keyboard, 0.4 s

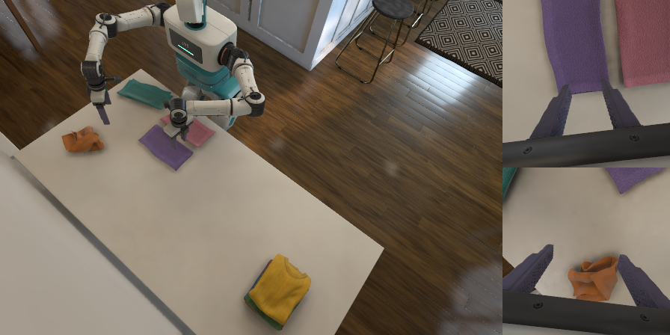R -563 1167 888, -8 100 -2, 16 -1 -99, 106. L -230 1207 766, -12 99 3, 62 5 79, 50. Base. Camera 2128, 8 88 47, 100 -9 0

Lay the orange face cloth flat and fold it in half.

R> a40 s15 k1 q13 j2 z19
